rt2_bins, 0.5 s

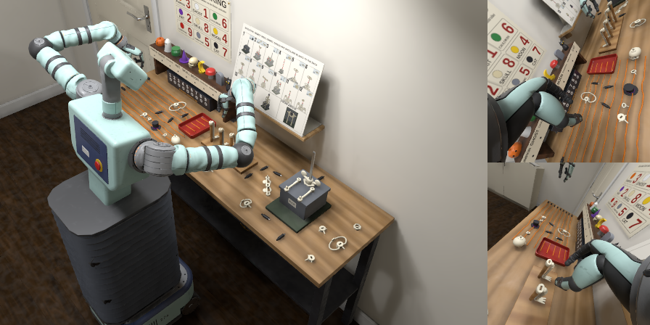R 517 -30 193, -24 7 -97, 28 96 0, 16, tips 12 19 105, 13 59 105, 5 37 62. L 404 425 250, 0 -1 -100, -82 57 0, 14, tips 13 -21 105, 13 -58 106, 6 -37 62. Base. Camera -503 -1279 1409, 50 54 -68, 74 -67 1

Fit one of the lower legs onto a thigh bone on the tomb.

0 125 147 121 124 114 194 203 128 128 128 128 128 128 128 128 128 128 128 128 128 128 128 211 128 128 128 128 128 128 128 128 128 128 128 128
